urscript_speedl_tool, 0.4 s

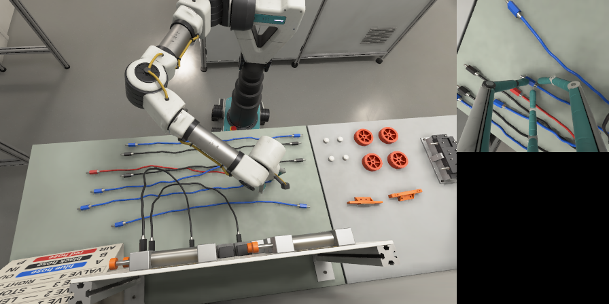R 191 884 247, 18 98 3, -96 18 -19, 23, tips 0 -16 198, 16 10 199, -16 9 199. Base. Camera 904, 6 93 37, 100 -6 0

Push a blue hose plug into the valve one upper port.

speedl(in_tool([0.000, -0.009, 0.006, 0.12, -0.01, -0.01]), a=5)
rq_move(216)
set_thumb([0.000, -0.008, 0.004])
set_index([0.000, 0.000, 0.000])
set_middle([0.000, 0.000, 0.000])
set_base([0.000, 0.000, 0.000])
